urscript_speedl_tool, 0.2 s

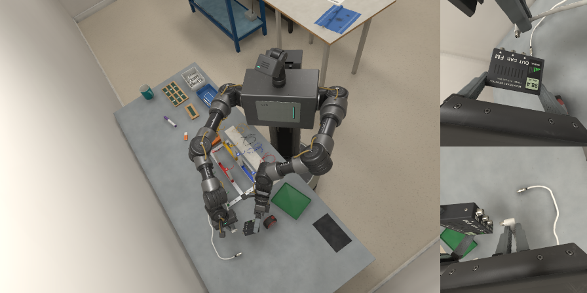R -240 1350 319, 16 97 -15, -94 11 -32, 10. L -120 1353 326, -29 59 -76, 0 79 61, 100. Base. Camera 2327, -19 85 49, 98 21 0

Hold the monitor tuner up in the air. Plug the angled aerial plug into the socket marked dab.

speedl(in_tool([0.000, -0.006, -0.002, 0.00, 0.00, 0.00]), a=5) # right
rq_move(254) # right
speedl(in_tool([0.006, 0.001, 0.003, 0.00, 0.00, 0.00]), a=5) # left
rq_move(47) # left
set_base([0.000, 0.000, 0.00])
